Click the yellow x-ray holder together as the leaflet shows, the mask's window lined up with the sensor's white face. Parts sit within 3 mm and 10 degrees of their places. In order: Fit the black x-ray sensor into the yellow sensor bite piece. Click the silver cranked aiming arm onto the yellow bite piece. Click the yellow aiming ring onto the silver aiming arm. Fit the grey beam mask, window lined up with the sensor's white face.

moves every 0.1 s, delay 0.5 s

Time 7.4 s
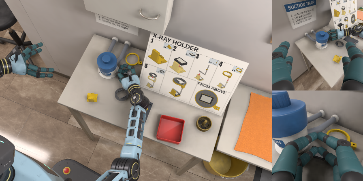C568 R487804407466533588593499536000t519493631i519506631m481507631r481494631e492777284 L409749390581542541545500411111t519566631i519434631m481434631r481566631e295719336

R502504485490501498500t500501499
R502505485491501498500e504501494
R502505486492501498500
R502505487493501499500t500502499m500497499
R502505489493500499500r500503499
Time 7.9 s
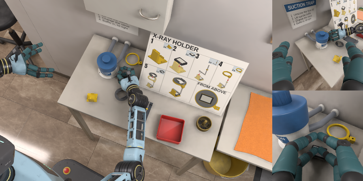C568 R487804404470543585594500533000t519493631i519506631m481507630r481494630e496776281 L409749390581542541545500411111t519566631i519434631m481434631r481566631e295719336

R502505490494500499500
R501505492495500499500
R501503494
R500499496
R501491497m500498499
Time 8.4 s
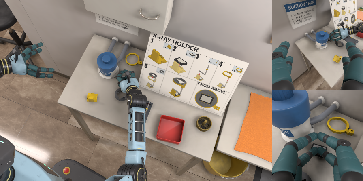C568 R488804398473553580595501531000t519493630i519506631m481506630r481494630e499776278 L409749390581542541545500411111t519566631i519434631m481434631r481566631e295719336

R501484498
R501482499
hold
hold
hold
